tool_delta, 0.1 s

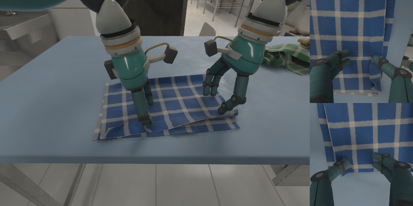R 152 234 295, -20 98 0, -13 -2 99, 51, tips 0 -36 146, 12 32 147, -12 33 146. L -19 235 252, 20 98 5, 13 2 -99, 48, tips 0 34 145, 12 -31 146, -12 -32 146. Base. Head 0 40. Camera 1054, 0 64 76, 100 0 0

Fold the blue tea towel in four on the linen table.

R499497501500500500516t500491499i500505500m500512500 L499503501500500500519t500511500i500494500m500487500 B500500500
